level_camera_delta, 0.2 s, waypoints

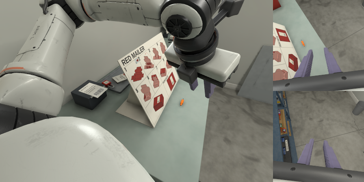R 430 257 85, 50 77 39, 62 0 -79, 30. L 190 224 296, 46 80 37, 63 0 -77, 36. Base. Head 52 38. Camera 442, 0 61 79, 100 0 0

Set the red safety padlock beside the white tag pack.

R500500500500500500500 L471475536497498504532 B500500501 E499500
